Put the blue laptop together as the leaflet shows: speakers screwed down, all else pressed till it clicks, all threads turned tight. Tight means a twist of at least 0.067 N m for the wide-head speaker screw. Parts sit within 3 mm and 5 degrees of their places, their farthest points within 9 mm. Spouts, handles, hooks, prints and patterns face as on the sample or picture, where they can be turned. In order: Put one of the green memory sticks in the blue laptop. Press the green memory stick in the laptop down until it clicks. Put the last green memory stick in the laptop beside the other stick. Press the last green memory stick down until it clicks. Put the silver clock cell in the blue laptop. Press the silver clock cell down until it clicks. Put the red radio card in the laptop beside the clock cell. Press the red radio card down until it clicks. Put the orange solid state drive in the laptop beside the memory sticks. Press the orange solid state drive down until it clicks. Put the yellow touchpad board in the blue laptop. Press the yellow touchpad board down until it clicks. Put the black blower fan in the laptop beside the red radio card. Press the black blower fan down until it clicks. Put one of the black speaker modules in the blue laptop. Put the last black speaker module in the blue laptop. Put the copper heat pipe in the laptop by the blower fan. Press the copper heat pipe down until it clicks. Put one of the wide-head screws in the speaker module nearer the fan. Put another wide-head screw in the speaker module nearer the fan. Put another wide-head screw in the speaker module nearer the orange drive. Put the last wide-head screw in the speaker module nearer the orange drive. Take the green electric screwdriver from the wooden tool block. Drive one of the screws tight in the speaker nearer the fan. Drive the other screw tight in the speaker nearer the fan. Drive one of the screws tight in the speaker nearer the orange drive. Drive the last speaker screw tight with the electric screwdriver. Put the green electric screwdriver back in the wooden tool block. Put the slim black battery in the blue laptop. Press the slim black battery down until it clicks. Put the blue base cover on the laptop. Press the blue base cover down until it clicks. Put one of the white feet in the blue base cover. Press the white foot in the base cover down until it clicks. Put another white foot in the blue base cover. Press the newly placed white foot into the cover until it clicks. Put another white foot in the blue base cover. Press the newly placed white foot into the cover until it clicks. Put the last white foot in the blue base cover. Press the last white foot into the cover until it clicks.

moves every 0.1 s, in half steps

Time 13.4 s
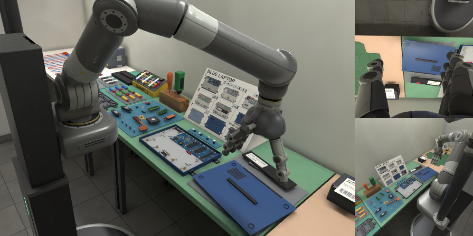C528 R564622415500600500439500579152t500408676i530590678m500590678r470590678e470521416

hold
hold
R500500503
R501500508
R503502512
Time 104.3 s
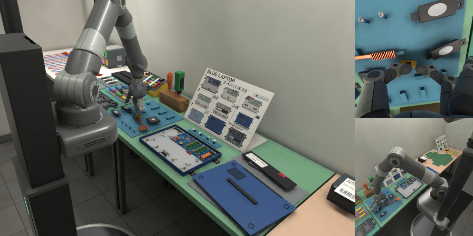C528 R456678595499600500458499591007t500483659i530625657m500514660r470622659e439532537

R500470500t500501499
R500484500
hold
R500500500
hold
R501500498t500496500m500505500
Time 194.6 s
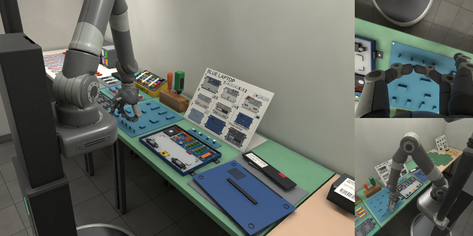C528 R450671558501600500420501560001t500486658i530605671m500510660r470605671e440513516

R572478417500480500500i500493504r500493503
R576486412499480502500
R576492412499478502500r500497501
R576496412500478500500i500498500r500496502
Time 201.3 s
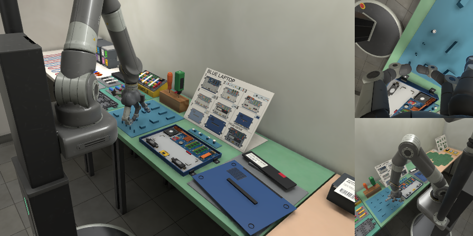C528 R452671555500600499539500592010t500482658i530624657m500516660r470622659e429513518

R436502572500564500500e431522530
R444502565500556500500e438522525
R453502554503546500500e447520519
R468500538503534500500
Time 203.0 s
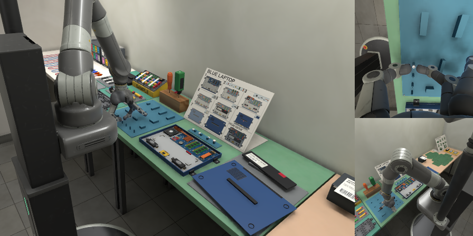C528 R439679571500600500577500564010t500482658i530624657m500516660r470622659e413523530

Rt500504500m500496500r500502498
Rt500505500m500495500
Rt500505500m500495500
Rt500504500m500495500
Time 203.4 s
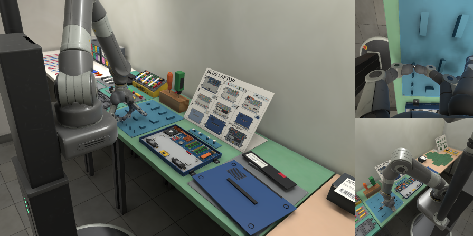C528 R439679571500600500577500564002t500486658i530624657m500512660r470621660e413523530

Rt500499500m500499500
Rt500500499i500499501m500497498r500502498
Rt500502498i500493506m500494496r500499501
Rt500504497m500493496r500495504
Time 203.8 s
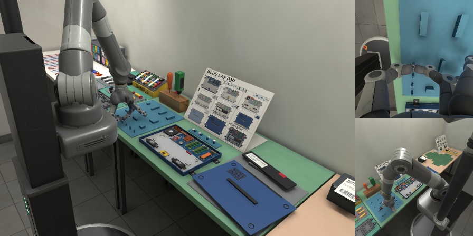C528 R439679571500600500577500564001t500486658i530621660m500511660r470620662e413523530

Ri500492506r500493506
R500498500t500505497i500492506m500493496r500492506
R500488500i500492506r500492506
R504476495500504500500i500492505r500493505
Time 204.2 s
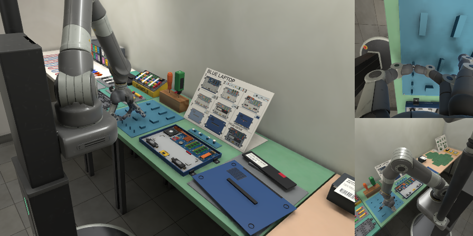C528 R439677571500600500577500564001t500486658i530611667m500511660r470611668e413523530

R516468479500516500500i500492505r500496503
R532466462500532500500i500492505
R551472441500548500500i500492505
R565478426500560500500i500492504
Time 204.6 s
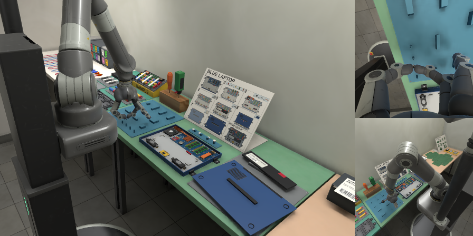C528 R446671563500600500590500545001t500486658i530603673m500511660r470608670e415517523

R569482422500564500500
R567486420498564499500
R568492419498566499500i500497501e520490488
R569496422500566500500e526494492
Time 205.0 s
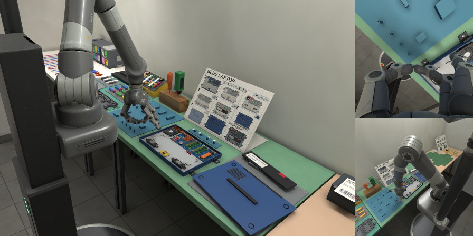C528 R461668545500600500600500496001t500486658i530597675m500511660r470608670e421512518

R569498422500564500500
R570498420498564499500
R568500419498564499500
R567500420500564500500
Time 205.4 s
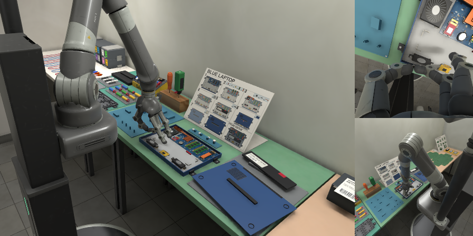C528 R478668525500600501582500443001t500486658i530595676m500511660r470608670e429512517

R567500420500564500500
R570500420498566499500
R567502420497564500500
R567502420498564499500
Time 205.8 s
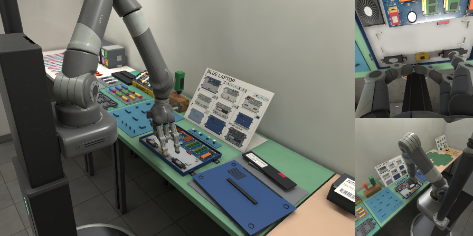C528 R493668507500600500544500410001t500486658i530595676m500511660r470608670e441514518

R569504422498564499500e554528519
R569506422500564500500e560534521
R569510422500564500500
R569512422498562499500
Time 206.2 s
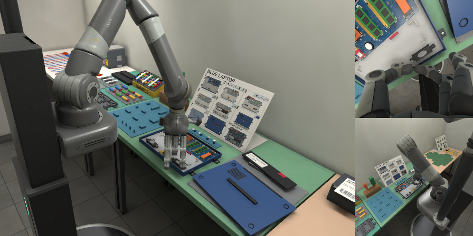C528 R508670490499600500495500400001t500486658i530595676m500511660r470608670e455521521

R560514430498556499500
R547516443498548499500
R530520465498528499500
R514524485500512497500
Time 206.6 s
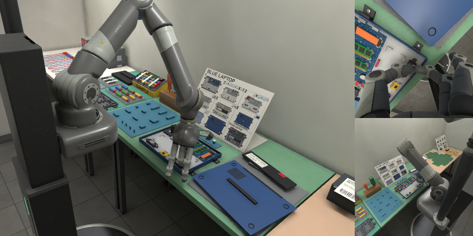C528 R517674479500600500466500406001t500486658i530595676m500511660r470608670e468530523

R504516495
R498504499500500500500
hold
R500500500
hold
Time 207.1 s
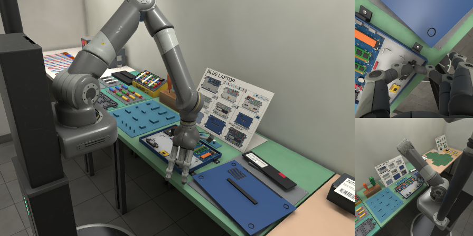C528 R517675479500600500465500406001t500486658i530595676m500511660r470608670e469531523

R500508500
R500516500
R500516500498500499500
R500512500
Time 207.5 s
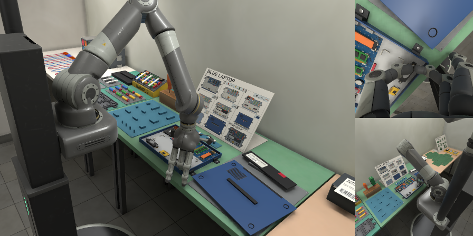C528 R517678479500600500465500406001t500486658i530595676m500511660r470608670e471533523

R497508500
R500508500
hold
hold
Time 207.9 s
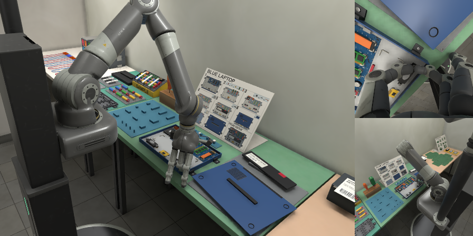C528 R517679479500600500465500406001t500486658i530595676m500511660r470608670e472534523

hold
Rt500503499m500496499
Rt500501500m500499500
Rt500498500m500502500
Rt500497500
R500502500m500502500
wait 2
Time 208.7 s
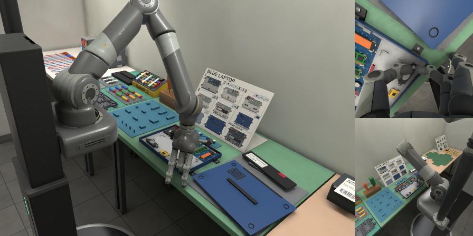C528 R517679479501600500465500406005t500484657i530595676m500513660r470608670e472534523

hold
R500498500
R500496500
R500492500i500507497m500501500r500504497
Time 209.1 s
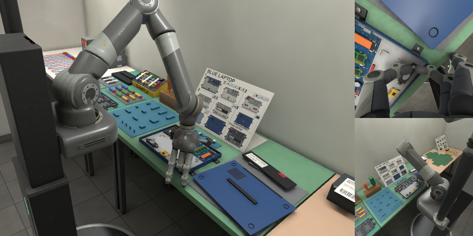C528 R517679479501600500466500406006t500484658i530595676m500513660r470608670e472534523

R500488500i500518490r500508494
R500484500i500520488r500506495
R500480500i500517488r500513490
R500482500i500513490
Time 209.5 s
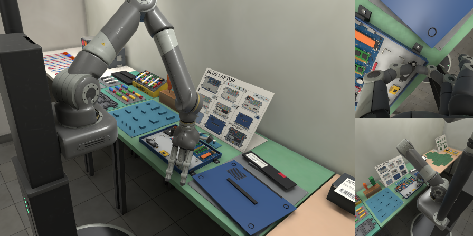C528 R517675479501600499466500406007t500483658i530615665m500514660r470612668e469531523

R500486500i500509493r500509493
R500492500r500505495
R500496500i500503498r500504496
Rr500505496
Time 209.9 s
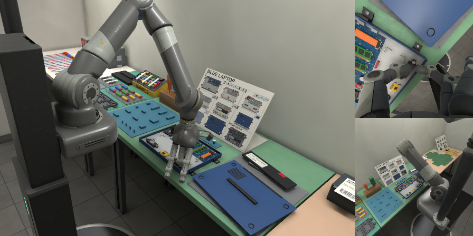C528 R517673479501600499465500406007t500483658i530624657m500514660r470619662e468530523

Rr500503497
Rr500505496
R500496500r500502498
R498486499
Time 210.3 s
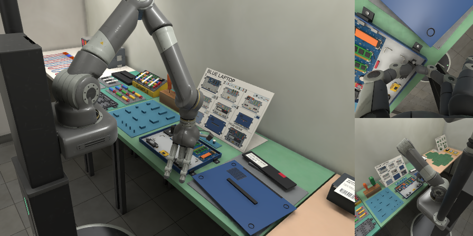C528 R517673479501600499466500406007t500483658i530625657m500514660r470624657e467530523

R498484499
hold
hold
hold
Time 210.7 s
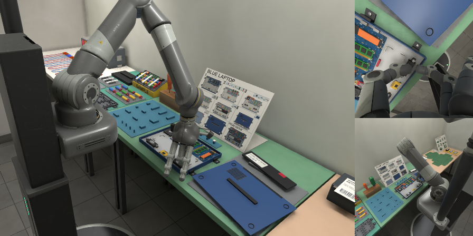C528 R517671479501600500465500406007t500483658i530625657m500514660r470624657e466528522

R500498500
hold
Rt500492509i500495504m500509508r500496504
Rt500469520i500485511m500532519r500485511
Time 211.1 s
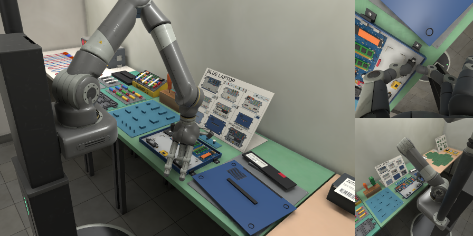C528 R517671479501600499466500406011t500482660i530623658m500516662r470624658e466528522

Rt500444520i500474516m500552519r500474517
Rt500437510i500473516m500559509r500474516
Rt500452499i500481510m500541500r500481510
Rt500473495m500521497r500489505
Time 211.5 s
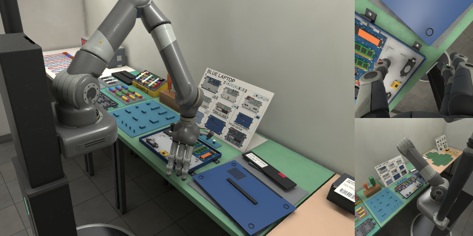C528 R517671479501600499466500406137t500419680i530595676m500579681r470596676e466528522

Rm500512498
hold
Rt500503499i500498499m500499498r500498499
Rt500505501i500491502m500489503r500491502
